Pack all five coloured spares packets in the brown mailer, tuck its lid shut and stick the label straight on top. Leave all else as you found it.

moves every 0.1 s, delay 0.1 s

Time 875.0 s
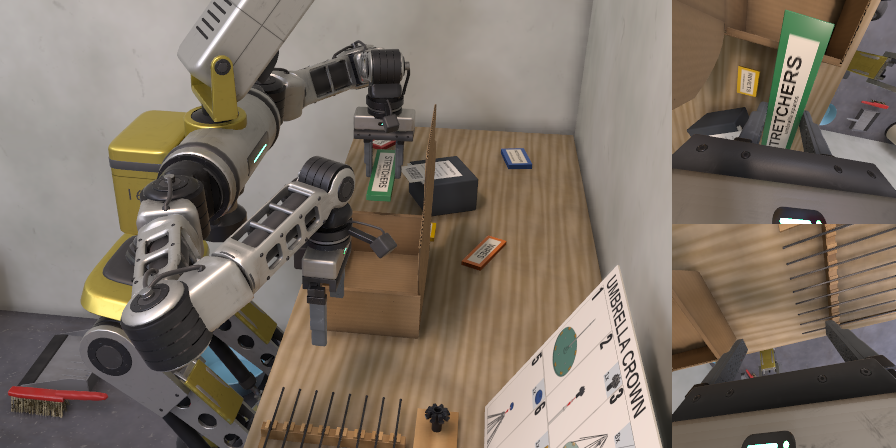C530 R495683504500600500479500402110e449647452 L521685620500600501401500516044e515652688

L487506447e536490449
L487505448
L487504448
L487505447499501500500
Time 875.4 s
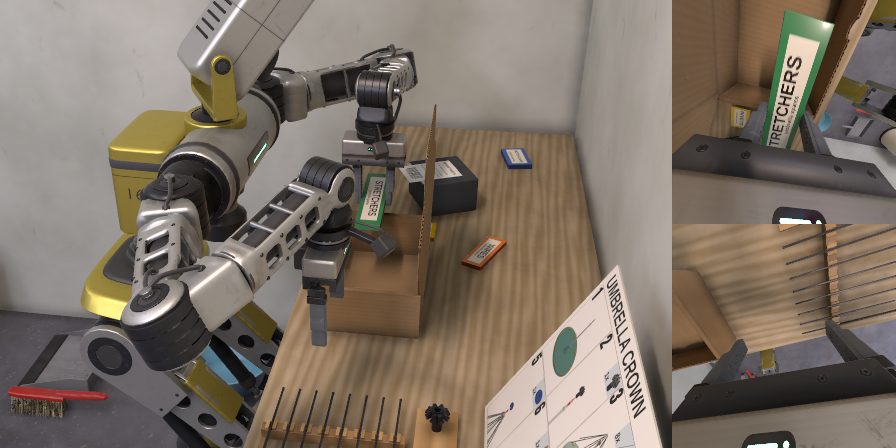C530 R495683504500600500479500402110e449647451 L515687597500600501401500516044e531647665

L487505447
L488505451
L493503469
L498501489
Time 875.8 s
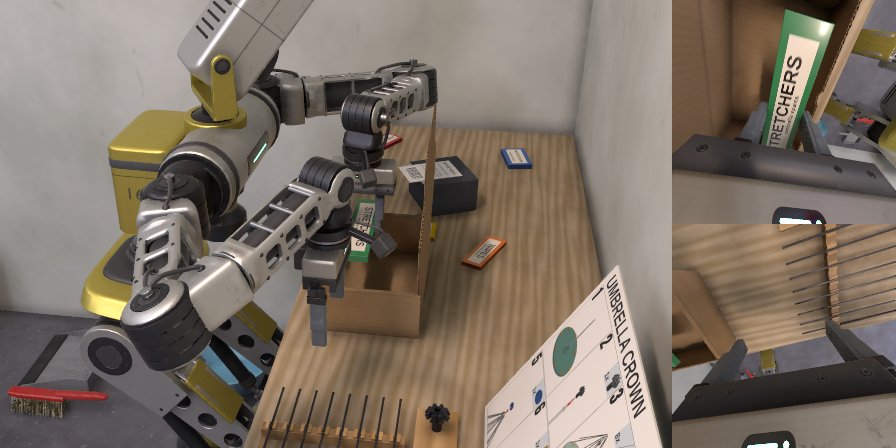C530 R495683504500600500479500402110e449647451 L509689575500600501401500517044e537647640

hold
hold
L499518500
L498537500
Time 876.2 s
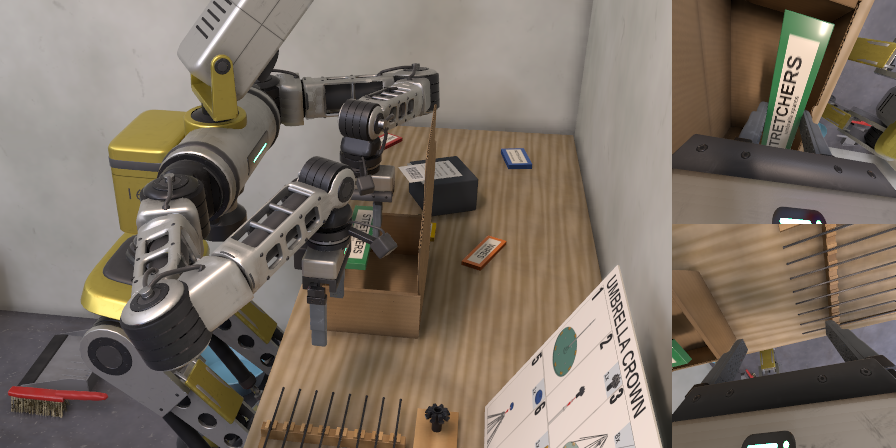C530 R495683504500600500479500402110e449647451 L509690572500600500401500517044e538649637

L498544501
L498541501
L499535501
L500528500
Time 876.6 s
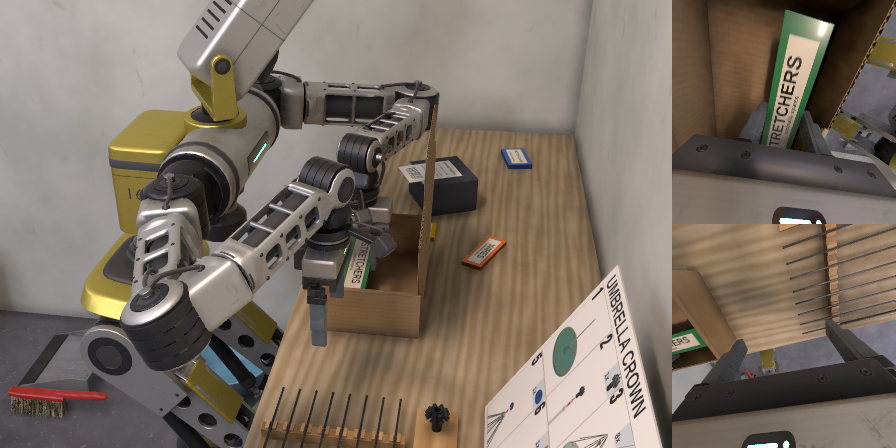C530 R495683504500600500479500402110e449647451 L508706572500600500401500517044e537657638

L500517500
L500507500500500500510
L499502500500500500507
hold
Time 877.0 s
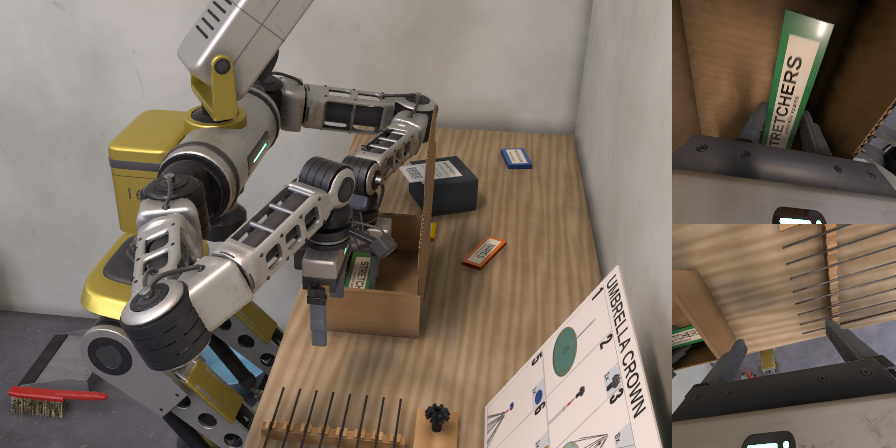C530 R495683504500600500479500402110e449647451 L508715573500600500401500517046e537661639

hold
hold
hold
L501477500
L502455500e503472498
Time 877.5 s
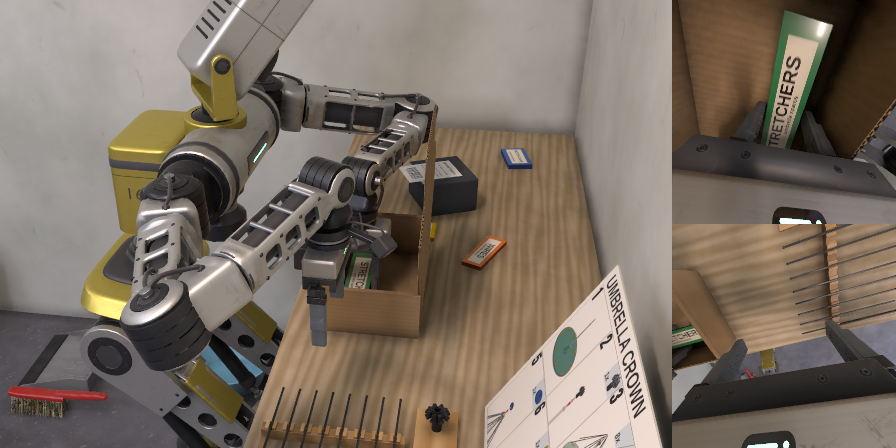C530 R495683504500600500479500402110e449647451 L508711572500600500401500517051e537660639

L503447501
L503451504500501500503
L505465517498503501500
L508481532497505502504
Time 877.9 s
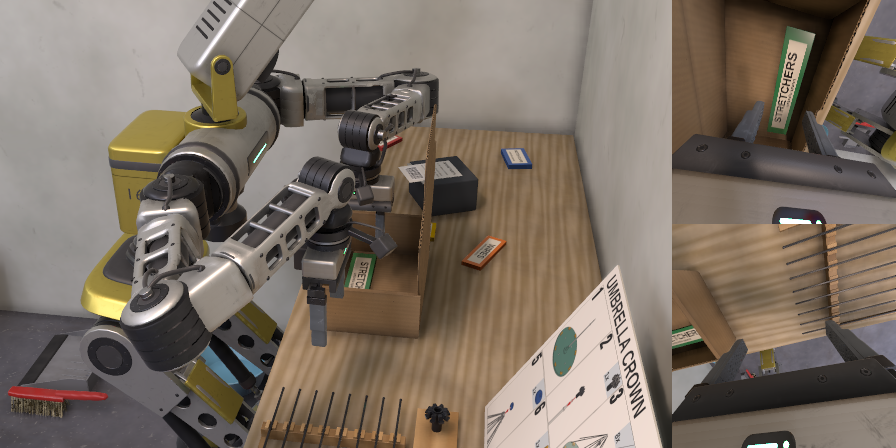C530 R495683504500600500479500402110e449647451 L509693574500600499402500518054e538650639

L511492544495506502500
L512498549495507502503
L512500551495508503500
L512500550495508503504
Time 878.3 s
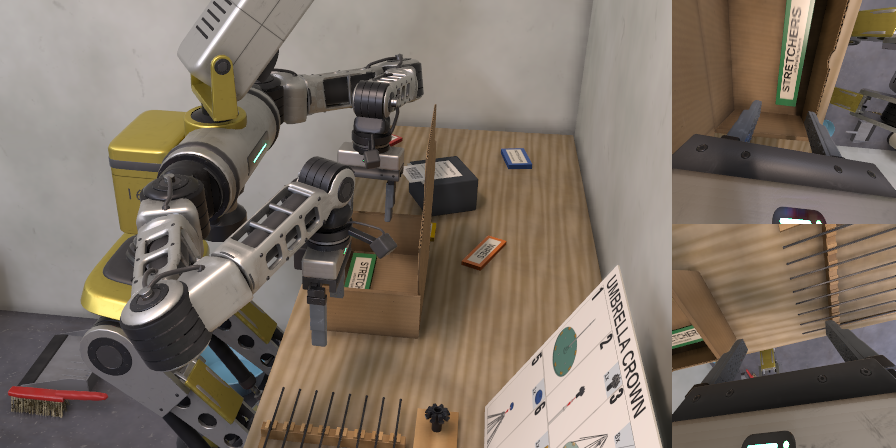C530 R495683504500600500479500402110e449647451 L514689593497600492404499528062e532651662

L511500550494508503500
L512500549494508502504
L515500546495507502500
L519499540495507502500
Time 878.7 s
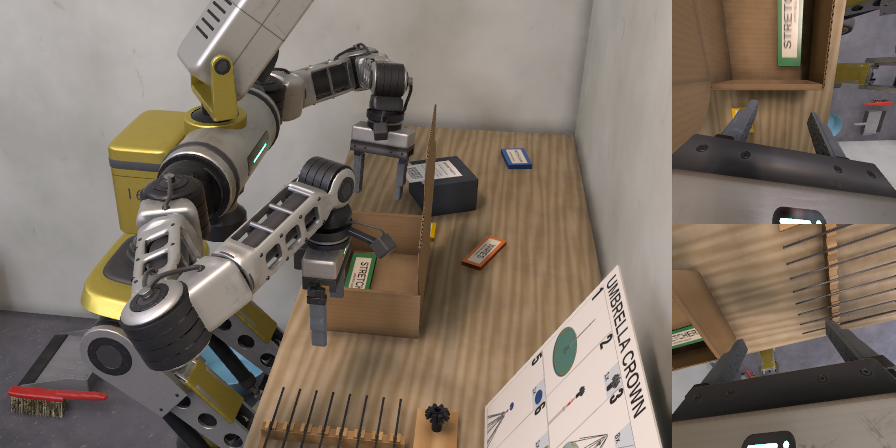C530 R495683504500600500479500402110e449647451 L519689614491598483408498539070e513654689

L525499533496507502500
L530500525496506501500
L535500515496506502500
L540500507497505501503e515501491
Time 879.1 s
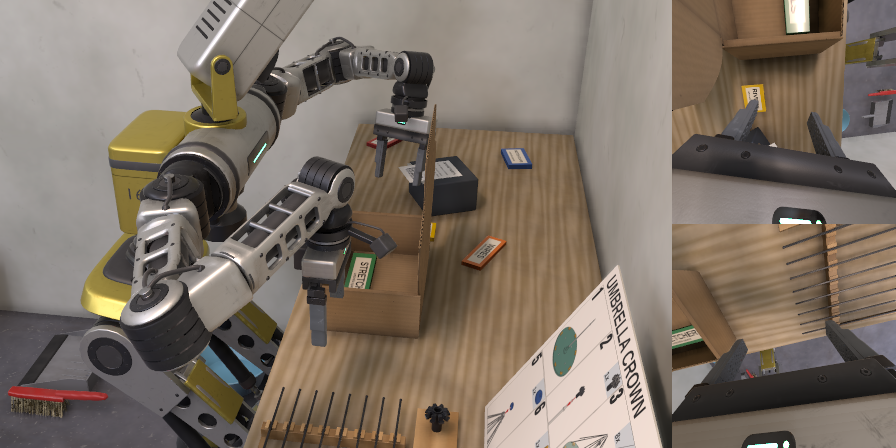C530 R495683504500600500479500402110e449647451 L531689627486596477412499547070e500653699

L546500499497505501500
L550500494497504501500
L549500488497504501500
L545500482498503500500
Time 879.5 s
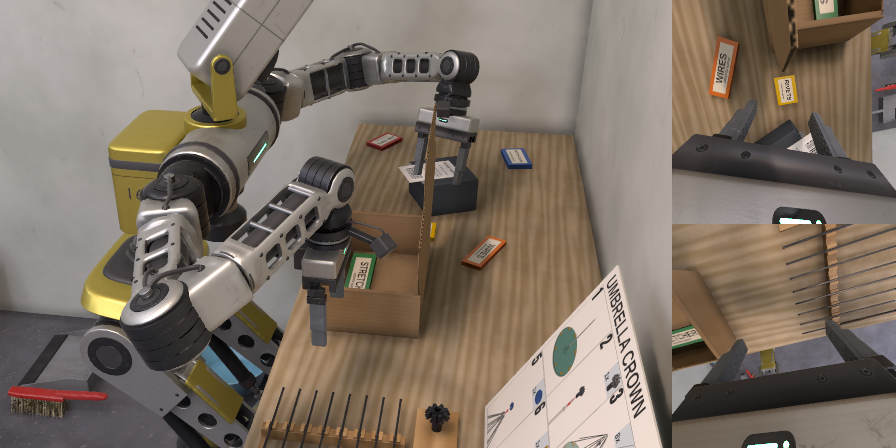C530 R495683504500600500479500402110e449647451 L550689627482595473416499554073e510655692

L538500472499502499500
L531500464499502499500
L523500456e528497462
L516503453e524498463
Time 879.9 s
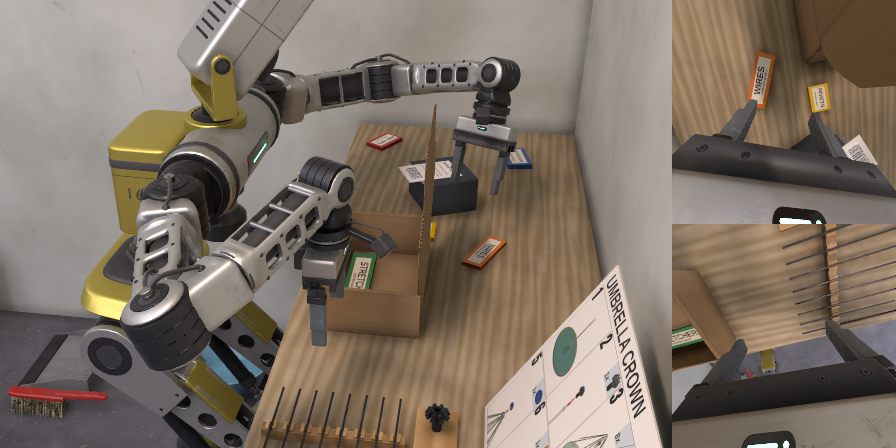C530 R495683504500600500479500402110e449647451 L566689614480594472418500557073e523656678

L510516463e515503474
L505529478
L502522491
L500509497
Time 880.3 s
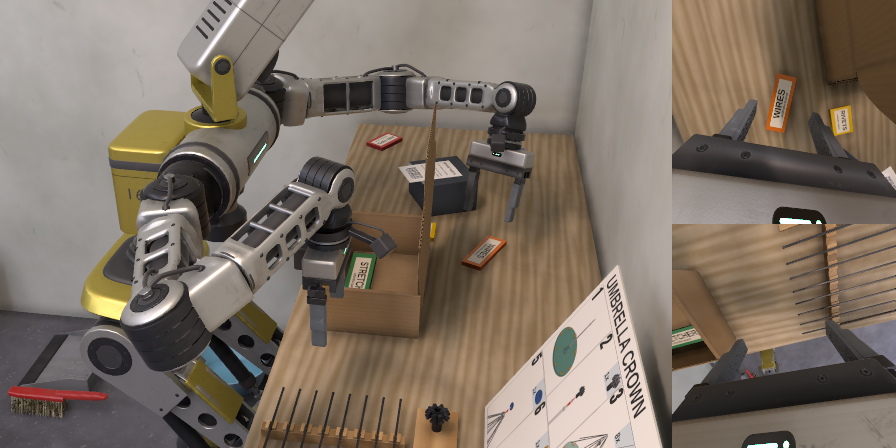C530 R495683504500600500479500402110e449647451 L569697601480594472418500557073e530658667

hold
hold
L500519500
L500537500
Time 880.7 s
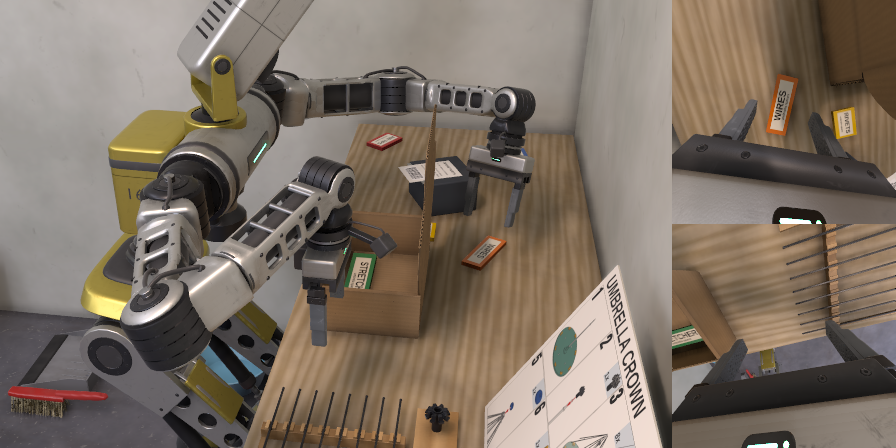C530 R495683504500600500479500402110e449647451 L569698601481594472418501557073e530659667

L500541500
L500531500500500500483
L499519500
L500509500
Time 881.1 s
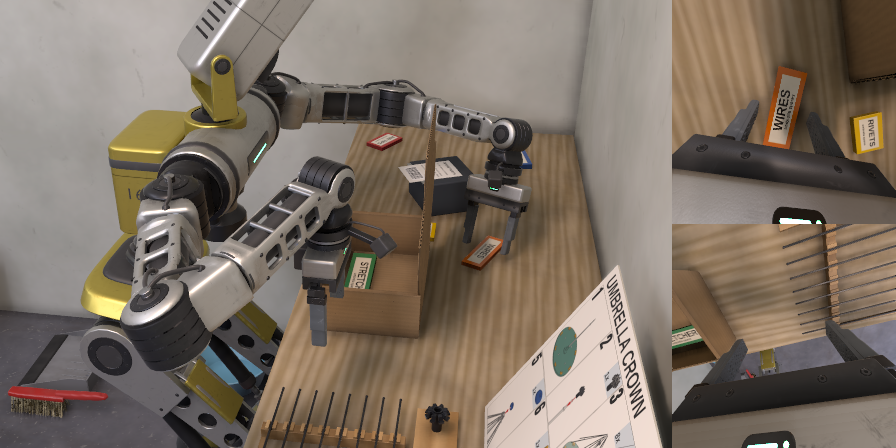C530 R495683504500600500479500402110e449647451 L569714601481594472418500557056e528665667

L500503499
hold
hold
L500500500500500500476
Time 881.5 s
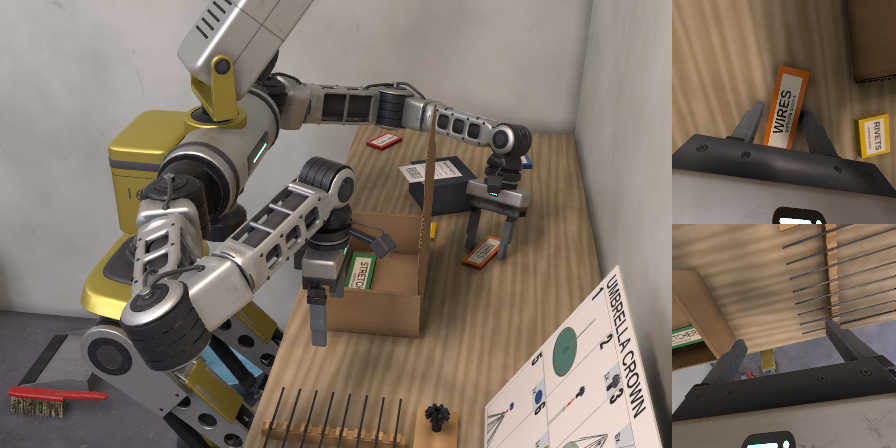C530 R495683504500600500479500402110e449647451 L569715600481594472418500557056e528666666

hold
hold
hold
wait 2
L500477500500500500490
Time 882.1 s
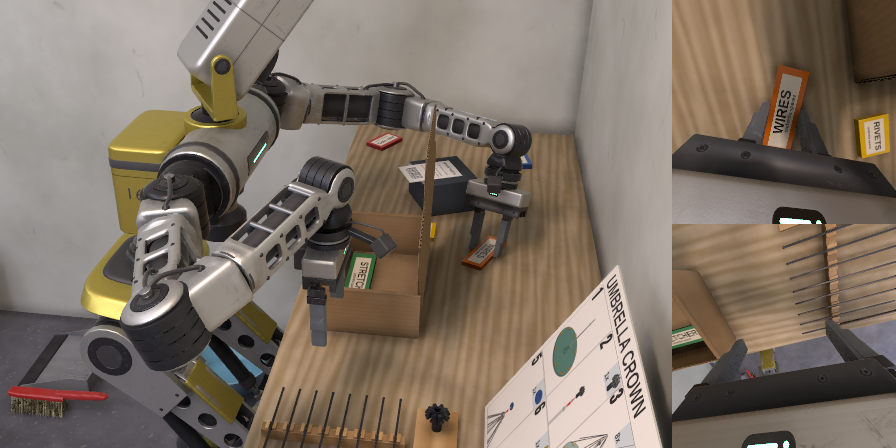C530 R495683504500600500479500402110e449647451 L569715600481594472418500557039e528666666

L500455502
L499451509500499500500
L497461519e496482513
L495472532500497500500e489486523
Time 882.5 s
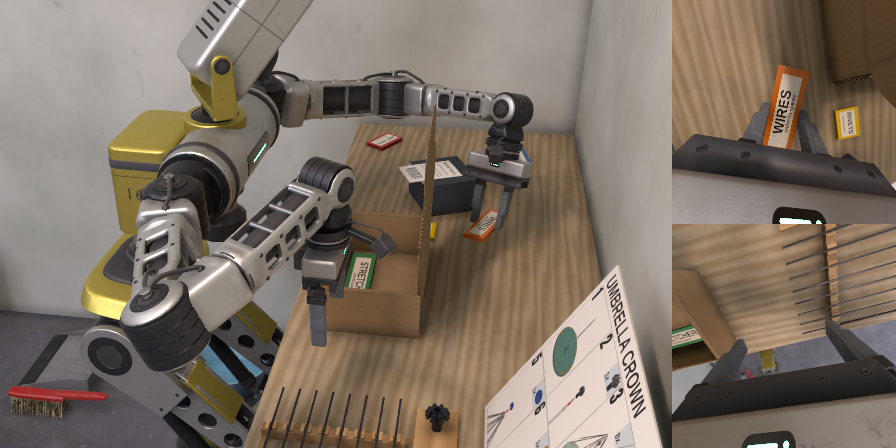C530 R495683504500600500479500402110e449647451 L569699603481594472417500556039e529661668

L492481542500496500500e482489531
L488488546500495501500
L485491545500495501500
L477493538500495500500
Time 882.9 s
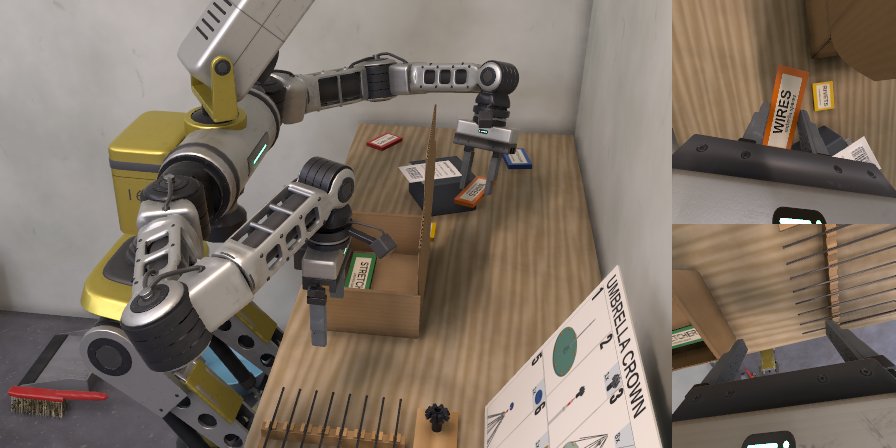C530 R495683504500600500479500402110e449647452 L564691623483594470413500550039e519656684

L470495531500495500500
L461497522500495501500
L455498514500496501500
L454499505500496500500
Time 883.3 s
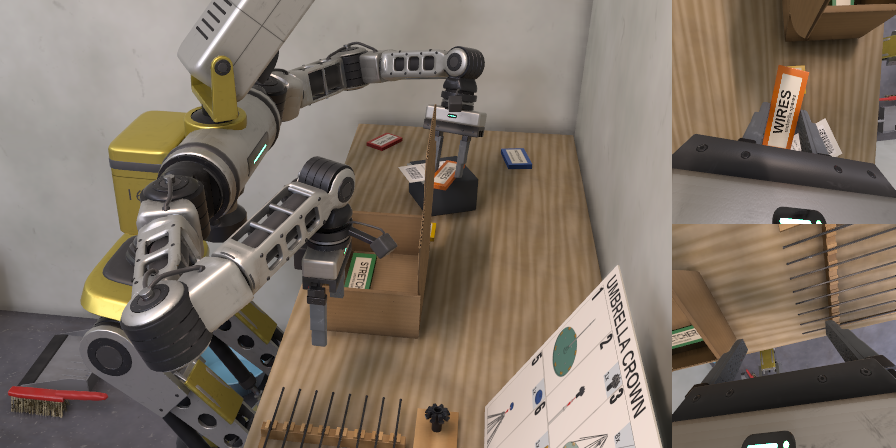C530 R495683504500600500479500402110e449647452 L551689633485594469410500544039e507655694

L456500495500495501500
L461500484500495501500
L467500474500495501500
L473500463500495501500
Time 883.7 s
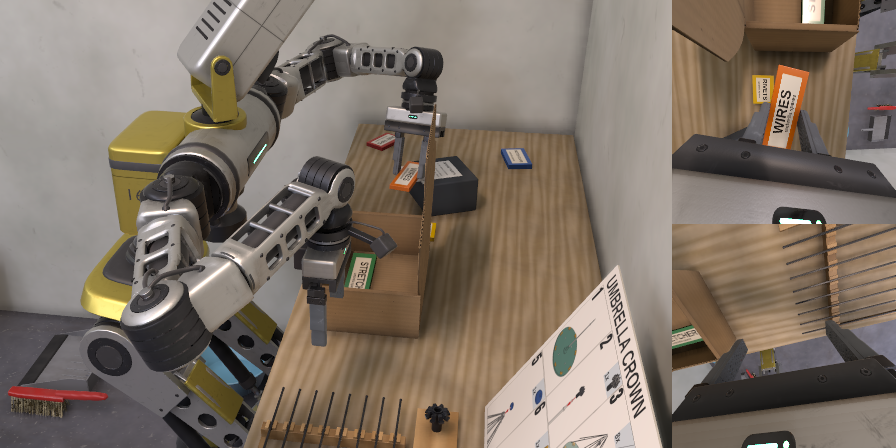C530 R495683504500600500479500402110e449647452 L533689630488594469407500537039e495653701

L478500455500495500500e525502487
L480500451499495500500
L481500449499495500500
L481500448499495500500
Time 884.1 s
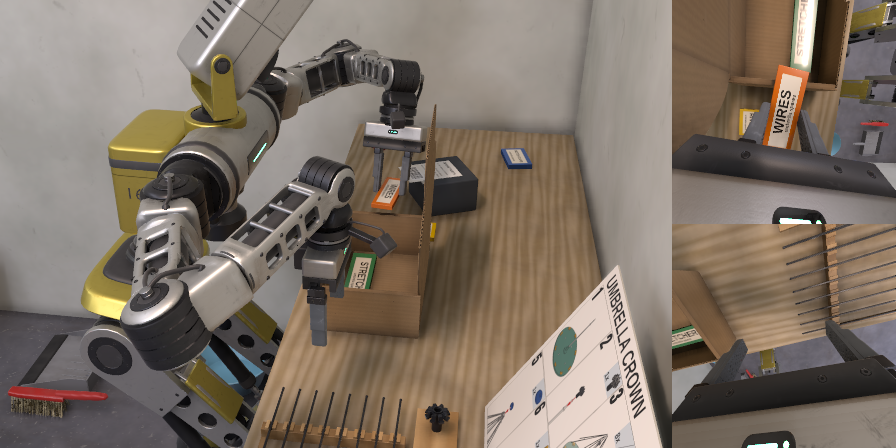C530 R495683504500600500479500402110e449647451 L523689610490594468405500530039e504654696

L481500449500495500500
L481500449500495500500e542500453
L482499449499495501500e537496449
L482499449499494501500
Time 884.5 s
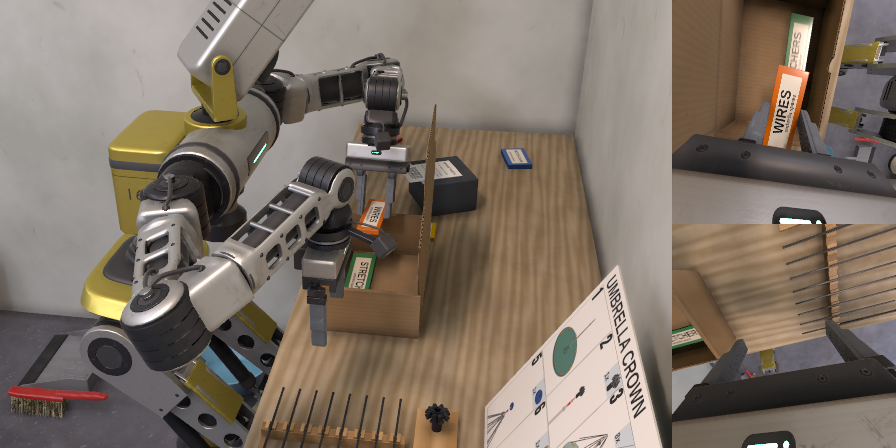C530 R495683504500600500479500402110e449647452 L515689588493594467403500523039e523655678

L483499453499495500500
L489501471500497500500
L497500490
hold
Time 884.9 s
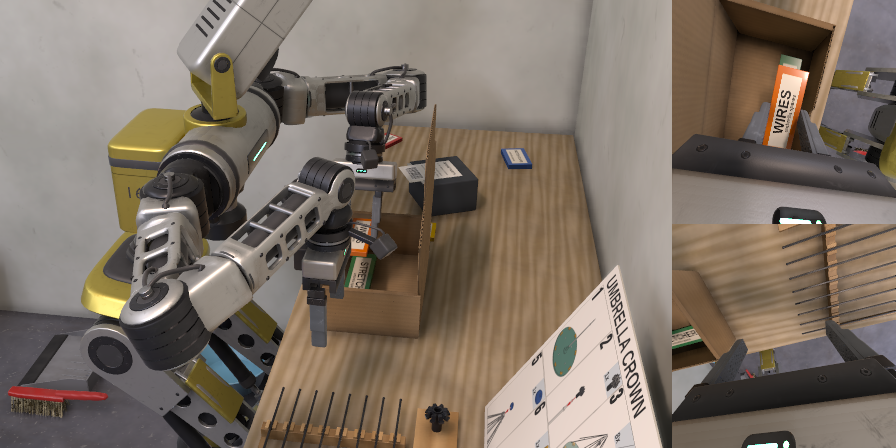C530 R495683504500600500479500402110e449646451 L509689572494594467402500517039e534654657

hold
hold
hold
L499516500
L498533500
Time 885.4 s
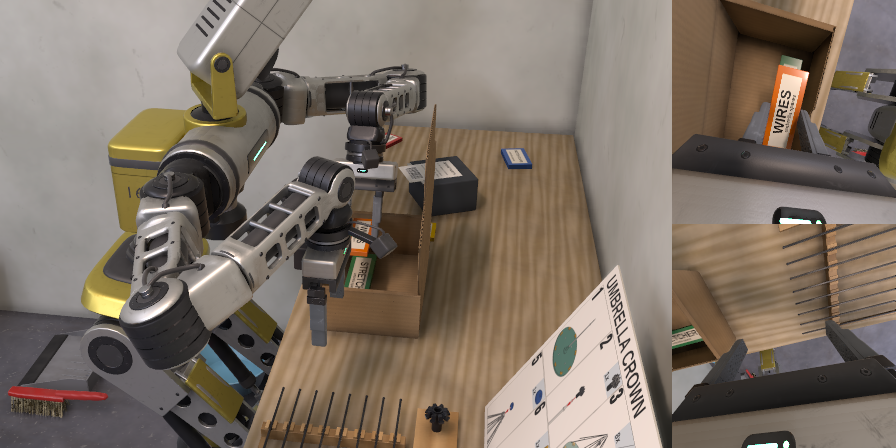C530 R495683504500600500479500402110e449646451 L509689572494594467401500517039e534654657

L497539501
L498536501
L499530501
L500524501
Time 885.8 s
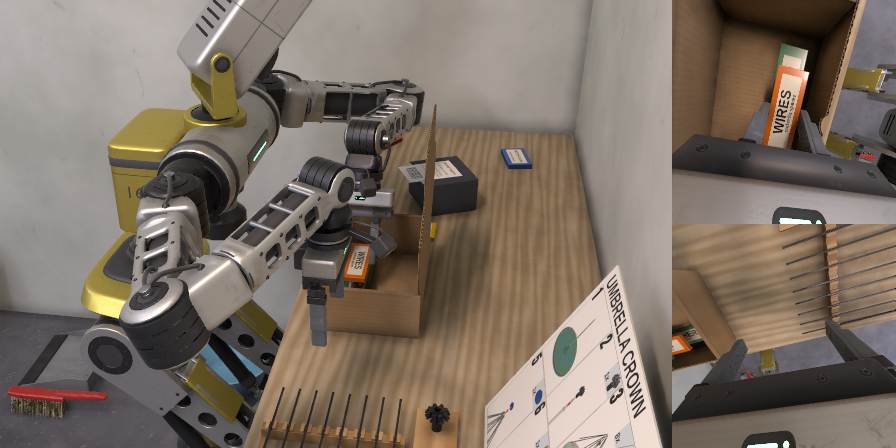C530 R495683504500600500479500402110e449646451 L508704572494594467401500517039e532663659

L500515500
L500507500500500500510
L500501500500500500507
L500500500
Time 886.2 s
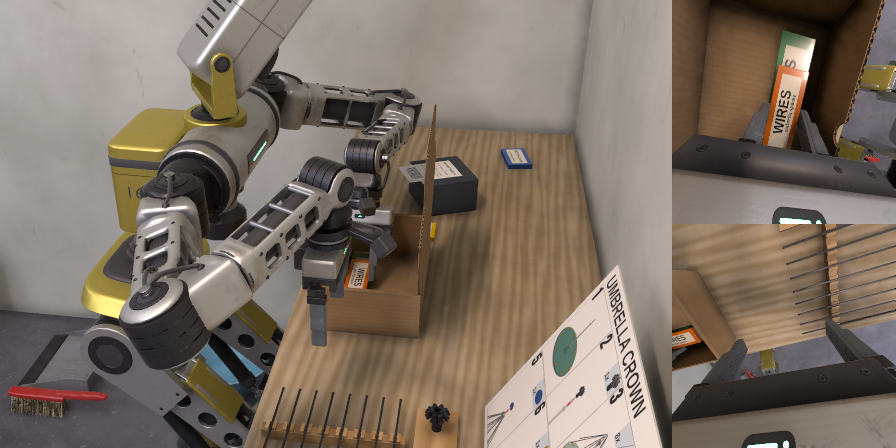C530 R495683504500600500479500402110e449646451 L508711573494594467402500517047e531667660

hold
hold
hold
L501476500
L503454500500500500503
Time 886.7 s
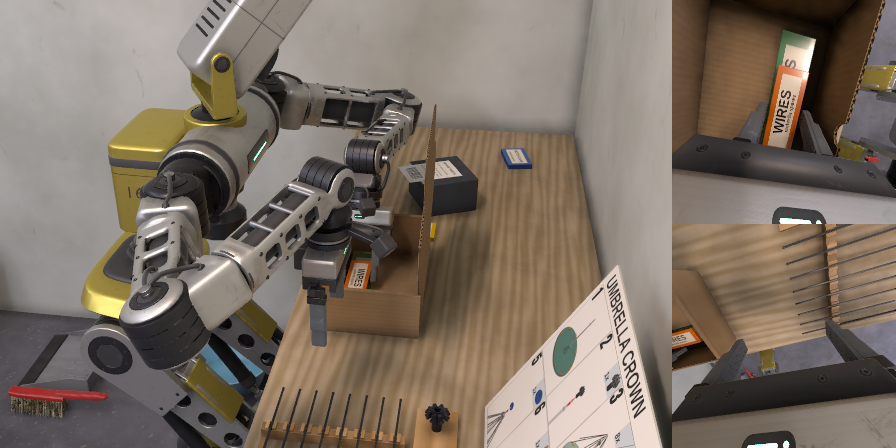C530 R495683504500600500479500402110e449646451 L508710573494594467401499517046e531667660

L504449504500498499500
L506457512500496500514e500472510
L511473528500491500500
L515489542500486500514
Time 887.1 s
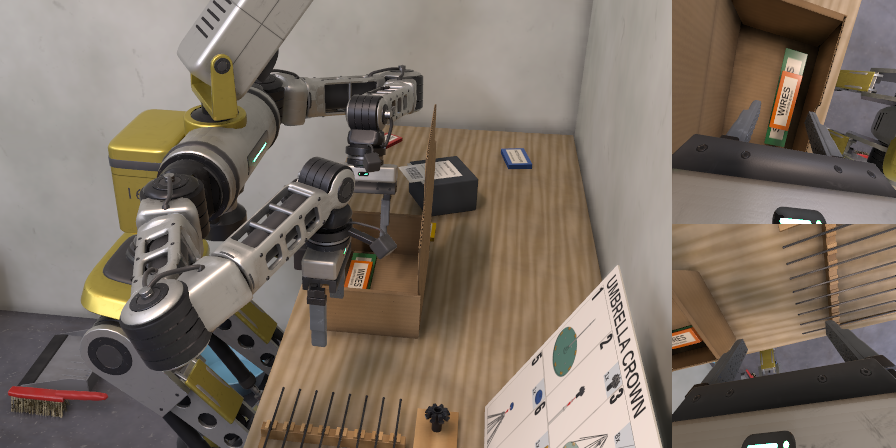C530 R495683504500600500479500402110e449647451 L510690576496594466401500513063e532656661

L518497550500484500500
L519500553500483501514
L519500553500483501500
L519501553501483500515
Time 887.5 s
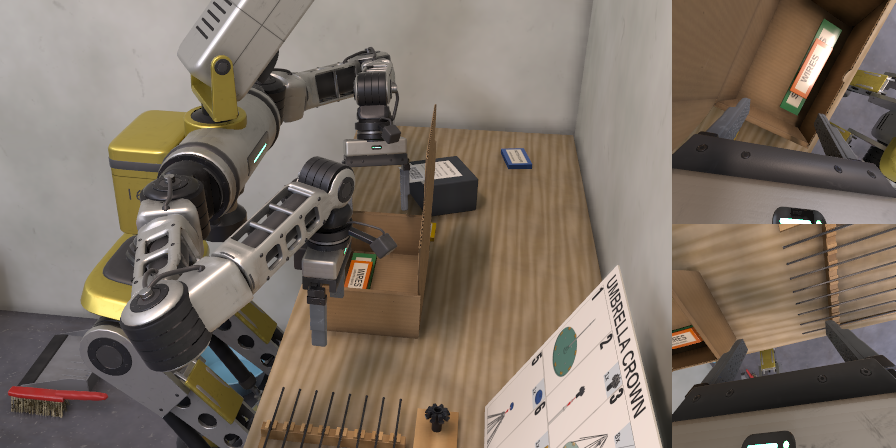C530 R495683504500600500479500402110e449647451 L518689598504594466401500488091e518654684

L522500551501483500500
L524500550501482500505
L527500549500482500500
L529500548500483500500
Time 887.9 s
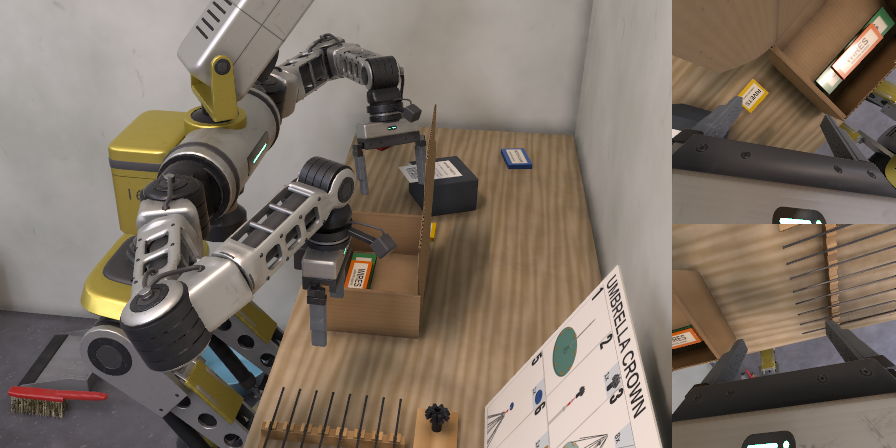C530 R495683504500600500479500402110e449647451 L528689620512594468407500463110e496651701

L532500546501483500500
L534500544501482500500
L537500543500482499500
L538500542500483499500
